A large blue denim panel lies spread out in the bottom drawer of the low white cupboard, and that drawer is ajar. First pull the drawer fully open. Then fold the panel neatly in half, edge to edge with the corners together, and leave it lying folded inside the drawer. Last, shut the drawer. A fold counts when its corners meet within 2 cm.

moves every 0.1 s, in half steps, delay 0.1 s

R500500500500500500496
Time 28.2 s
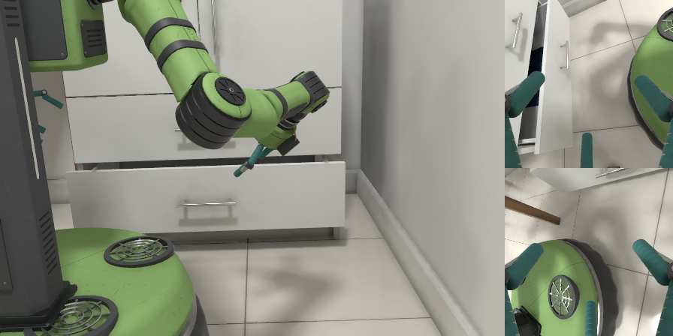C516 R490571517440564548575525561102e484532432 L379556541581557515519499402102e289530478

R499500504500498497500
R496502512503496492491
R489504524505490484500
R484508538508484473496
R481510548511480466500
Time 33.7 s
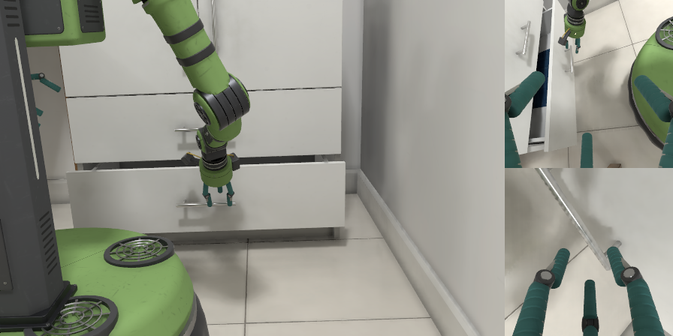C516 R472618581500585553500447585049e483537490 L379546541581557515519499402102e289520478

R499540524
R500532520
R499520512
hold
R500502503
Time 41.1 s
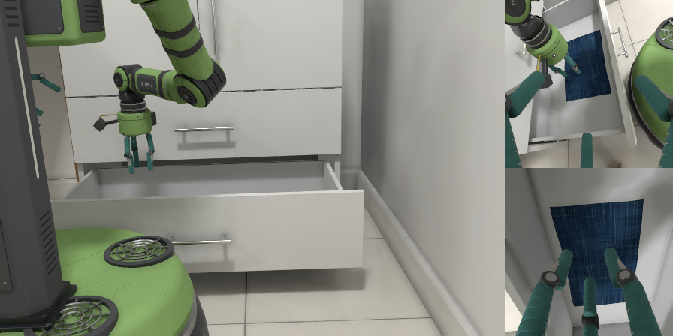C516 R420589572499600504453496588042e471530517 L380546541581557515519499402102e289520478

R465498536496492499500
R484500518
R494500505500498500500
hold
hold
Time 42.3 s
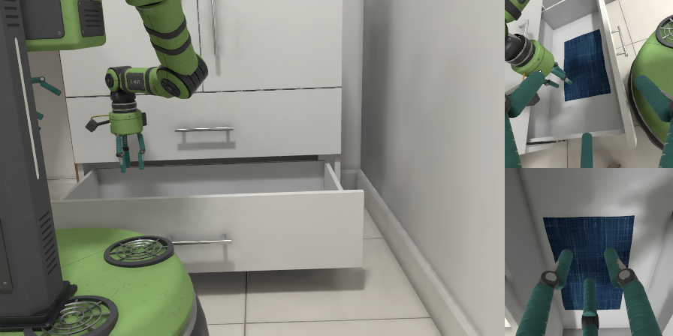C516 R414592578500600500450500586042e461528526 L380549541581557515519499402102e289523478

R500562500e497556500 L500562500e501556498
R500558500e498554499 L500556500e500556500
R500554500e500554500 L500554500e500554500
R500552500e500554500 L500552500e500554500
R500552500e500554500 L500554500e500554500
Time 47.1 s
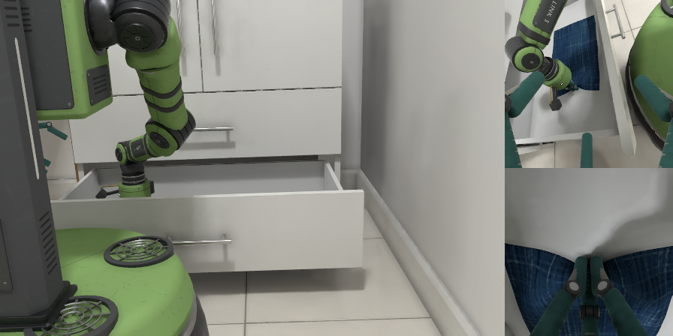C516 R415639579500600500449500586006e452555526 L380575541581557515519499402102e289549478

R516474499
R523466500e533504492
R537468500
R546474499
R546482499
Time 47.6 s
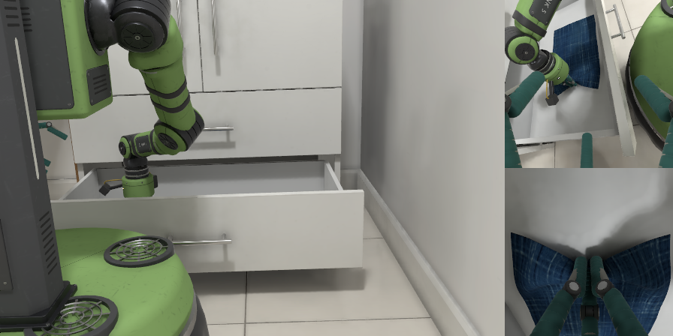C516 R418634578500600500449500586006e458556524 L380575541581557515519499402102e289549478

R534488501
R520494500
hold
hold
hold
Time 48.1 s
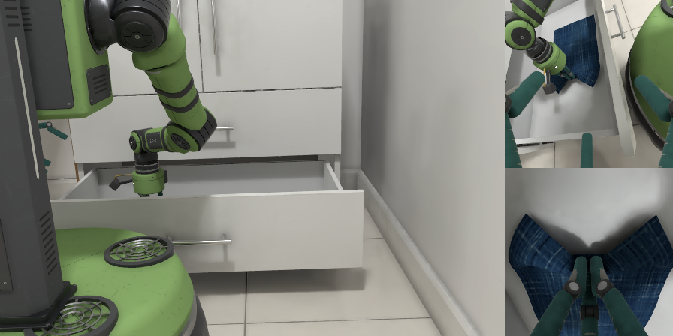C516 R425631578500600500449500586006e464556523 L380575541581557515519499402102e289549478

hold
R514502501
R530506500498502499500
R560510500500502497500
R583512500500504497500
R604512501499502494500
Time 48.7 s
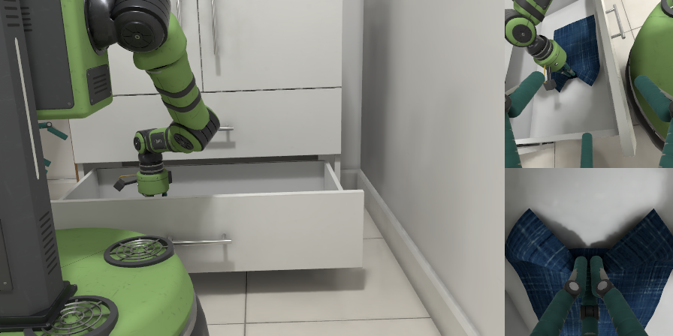C516 R429632578500600500450501586006e466555523 L380575541581557515519499402102e289549478

R614508501500502493500
R622506501500500490500e559492482
R626504499500500490500e558492479
R627504501500500490500
R627502501500500490500
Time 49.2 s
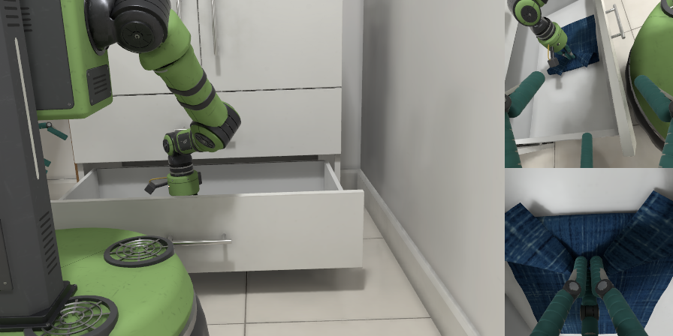C516 R452634578506600500451503587006e479554519 L380575541581557515519499402102e289549478

R627502501500500490500
R627502501500500490500
R624502501500500490500
R617504501500500490500
R593502500
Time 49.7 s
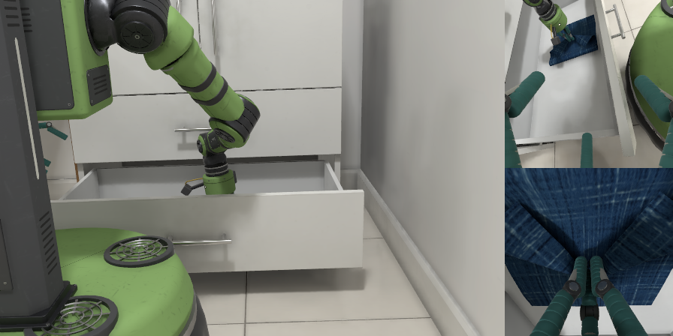C516 R479635579512599500451507587006e489550517 L380575541581557515519499402102e289549478

R567502501
R537500500500500497500
hold
hold
R500500500501500498500
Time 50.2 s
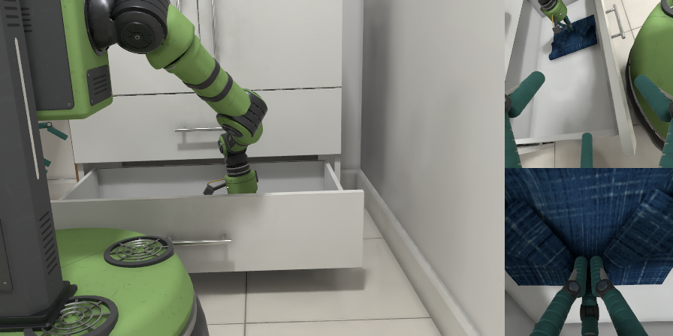C516 R492635579516599499451508587006e492548517 L380575541581557515519499402102e289549478

hold
hold
hold
R511502498
R522506497500502500500
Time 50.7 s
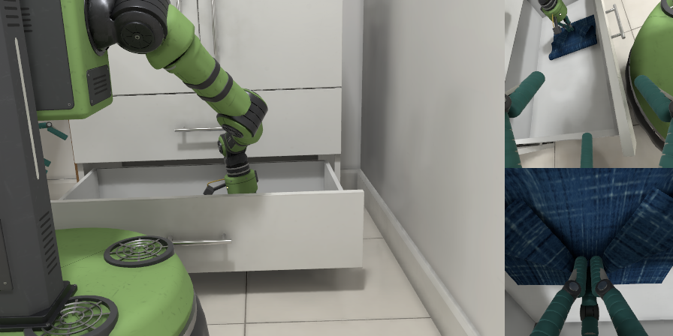C516 R492635579516599500451508587006e492548517 L380575541581557515519499402102e289549478

R532508497
R533508500500502497500
R524504501
hold
R503502500500500500500
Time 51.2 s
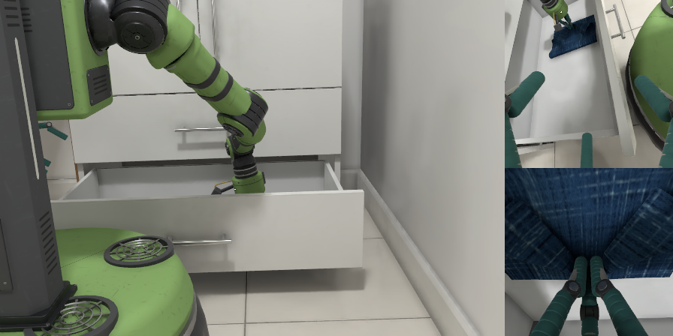C516 R498636578517598499452509587006e492547517 L380575541581557515519499402102e289549478

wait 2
R500500500
R500500500500500500540
R500500500500500500540
R500500500500500500540
R500500500500500500540
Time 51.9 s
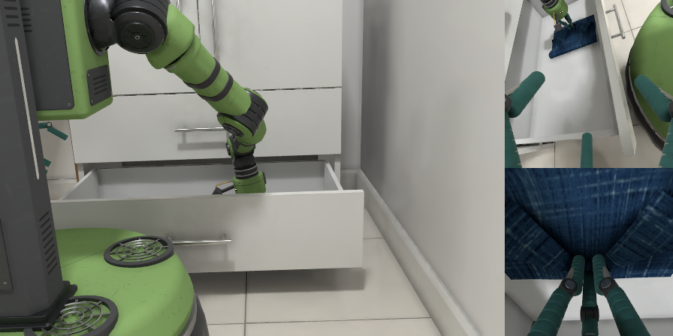C516 R498636578517599499452509587021e492547517 L380575541581557515519499402102e289549478

R500500500500500500540
R500500500500500500539
hold
hold
hold
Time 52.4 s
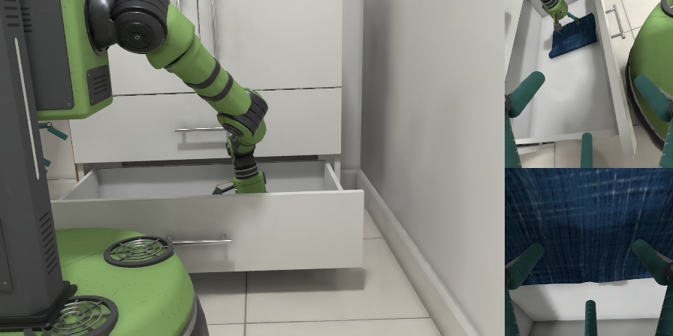C516 R498636578517599499452509587100e492547517 L380575541581557515519499402102e289549478

hold
R503494500
R506486499
R506468499500500500494
R503450500e526488485
R486428502500500500477
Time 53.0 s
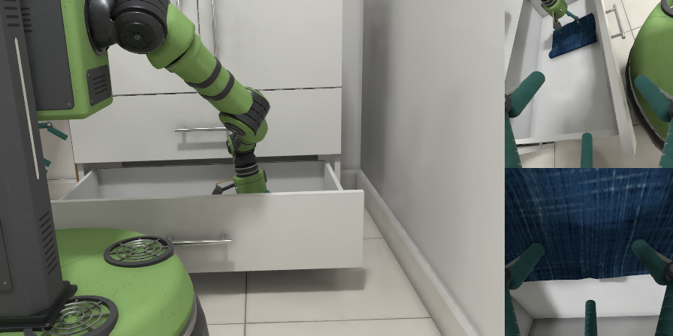C516 R499634578517598499452509587100e494547516 L380575541581557515519499402102e289549478

R464412501
R449406501500500500480
R442410501
R452426501500500500493
R462446501
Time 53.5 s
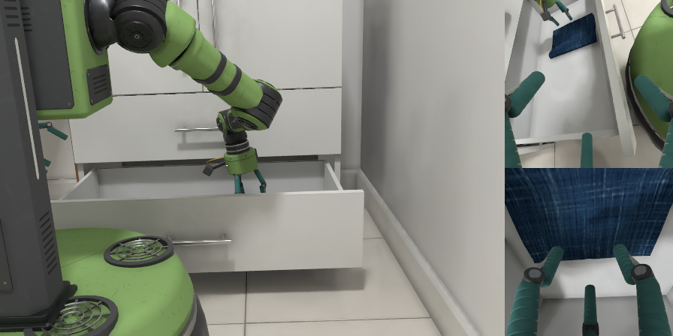C516 R492618578517598500452508587064e500543513 L380575541581557515519499402102e289549478

R478468499
hold
R496494499
hold
hold
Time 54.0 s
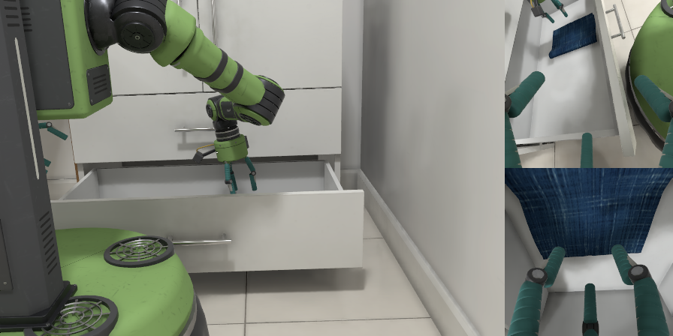C516 R487610578517598500452509587060e501541514 L380575541581557515519499402102e289549478

hold
R504490495502500501497
R508476486503500502488
R521448468506500505500
R530426453509498504489
R541412436512498507500
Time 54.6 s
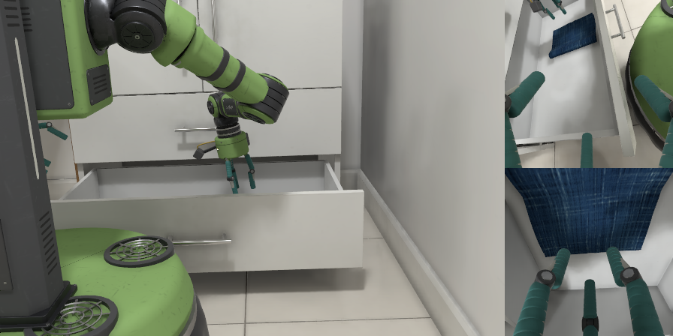C516 R488607577516599502452506588048e504539511 L380575541581557515519499402102e289549478

R545410424514498508490
R555426411516498509500
R559446402516498509492
R567470391517498508500
R569486385517496508491
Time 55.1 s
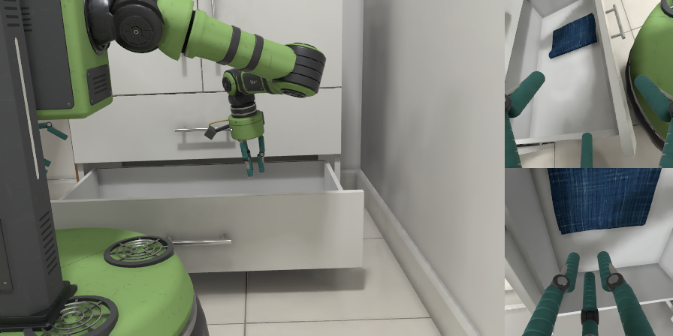C516 R498591561511599513451495587020e522522492 L380575541581557515519499402102e289549478

R570494380516496509500
R570498380516496509490
R571498383517498510500
R569506389517498510500
R553534413516498509500
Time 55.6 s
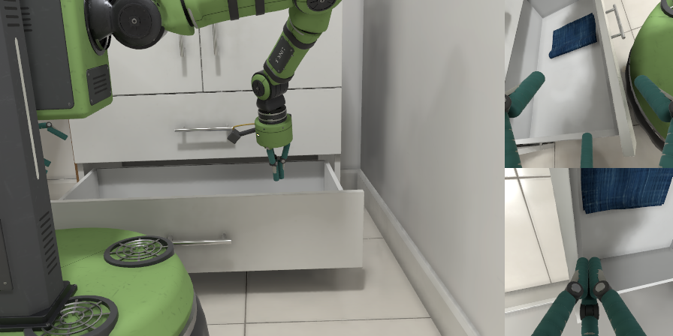C516 R512589537505597524449482584002e526483478 L380575541581557515519499402102e289549478

R535568441512498507500
R514600471508498506500
R506612489505498504500
R500596500
R500570503503500500500
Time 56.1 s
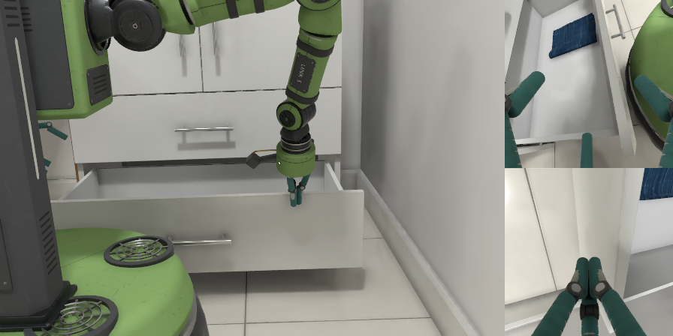C516 R520603525500594533450472582002e527487474 L380575541581557515519499402102e289549478

R499538504
hold
hold
hold
hold
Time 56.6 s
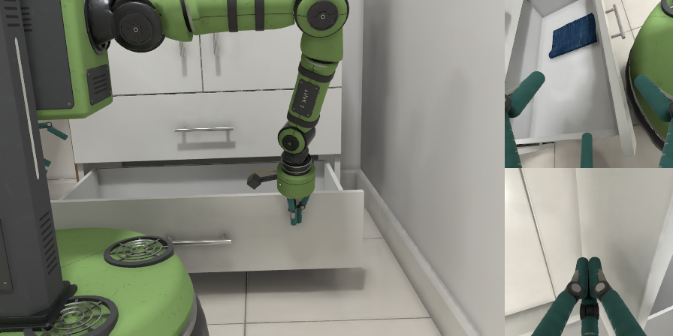C516 R520612525500594534450471581002e528496475 L380575541581557515519499402102e289549478

R500500510
R499502524
R501504546503500500500
R501504566504500501500
R499502587507500500500
R499500614512500501500
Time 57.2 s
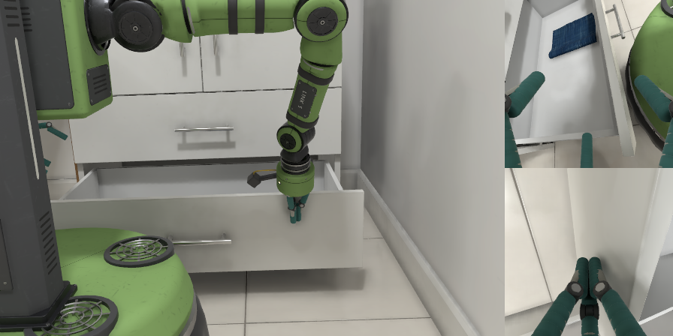C516 R520612530500594534450471581002e528498477 L380575541581557515519499402102e289549478

R498500629513500500500
R499498632513498500500
R499498634514498501500
R499496637514498501500
R498496639517500500500
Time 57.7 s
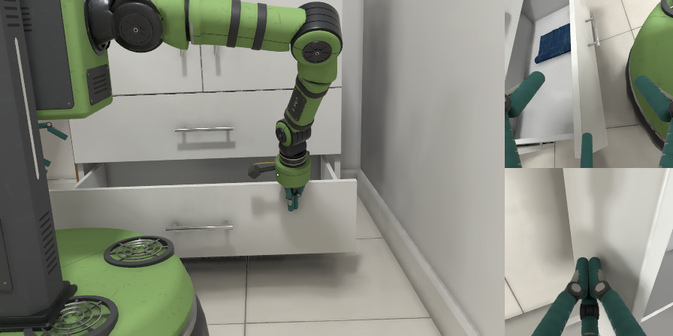C516 R520613553500592540449466579002e527510483 L380575541581557515519499402102e289549478

R498494639516500499500
R498494639516500499500
R498494639516500499500
R499494637516500499500
R498494636516500499500
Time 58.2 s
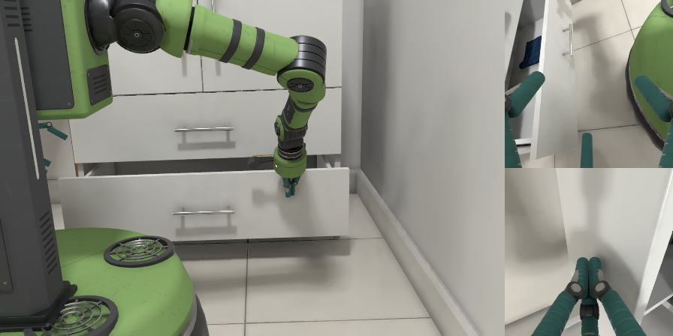C516 R520613580500588548449459576002e521523495 L380575541581557515519499402102e289549478

R499494632514500501500
R499492624514500501500
R499492607
R499492587508500499500
R499494564
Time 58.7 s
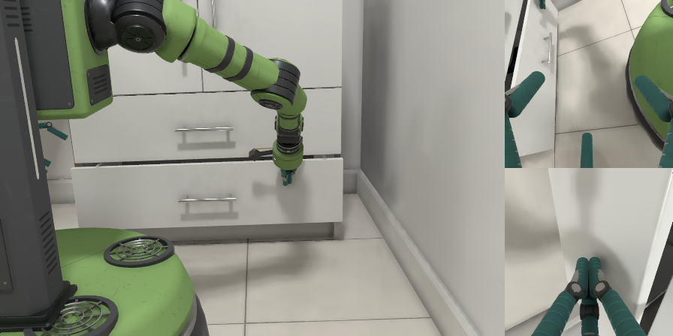C516 R519613605499583555449452572002e508533512 L380575541581557515519499402102e289549478

R499496544
R500502523
hold
hold
hold
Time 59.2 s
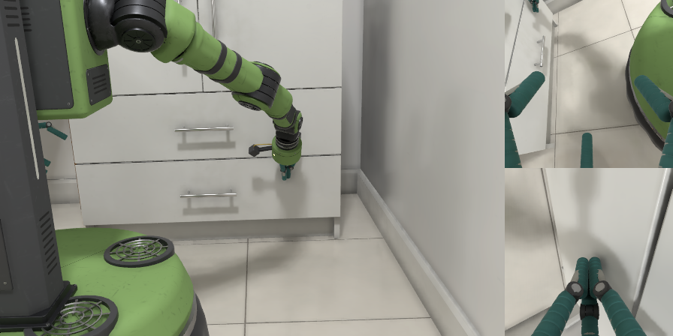C516 R519612613499583556449451571002e500535521 L379575541581557515519499402102e289549478

hold
R500498497
R502496481503502500510
R502486451501502498504
R503478417500502500528
R499462394
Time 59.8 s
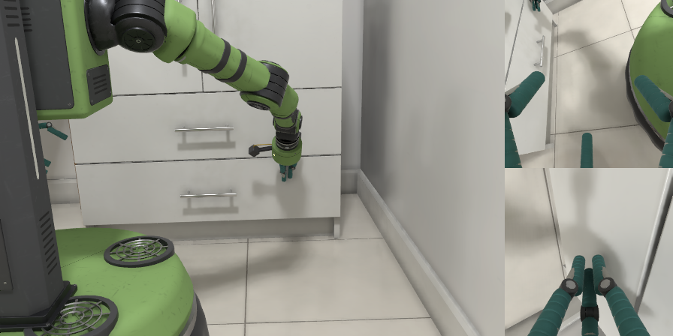C516 R520611609500582557449451571007e504534517 L380575541581557515519499402102e289549478

R498450383499500502540
R497440385499498502536
R498442393499498502519
R497454418
R498466443
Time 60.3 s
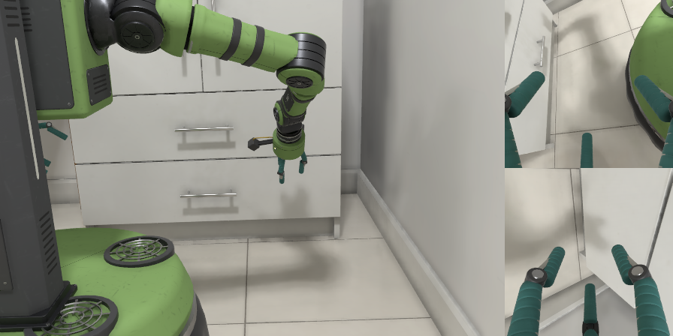C516 R520600587500582557449451571060e522520496 L380575541581557515519499402102e289549478

R498482469
hold
hold
hold
hold
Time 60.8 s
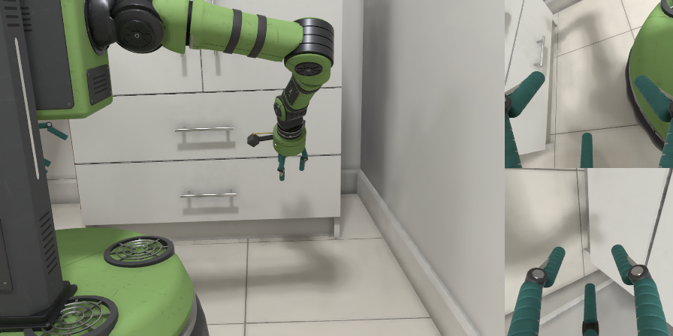C516 R519597582499582557449450571060e525514490 L380575541581557515519499402102e289549478

hold
hold
hold
hold
hold
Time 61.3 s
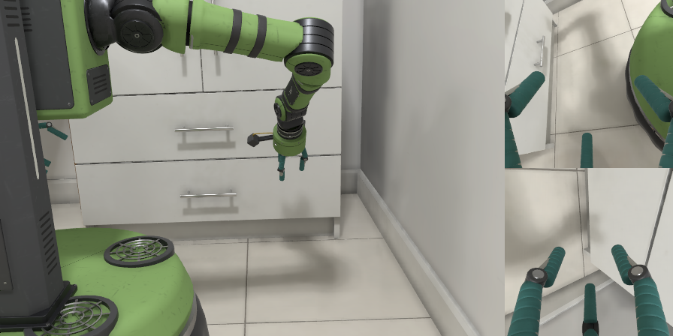C516 R519597582499582557449451571060e525514490 L380575541581557515519499402102e289549478

hold
hold
hold
hold
hold
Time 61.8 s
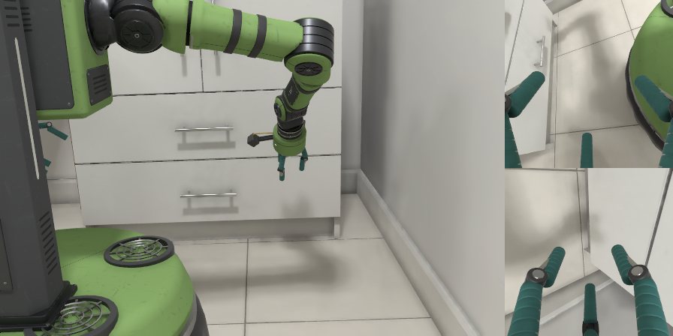C516 R519597582499582557449451571060e525514490 L380575541581557515519499402102e289549478

done
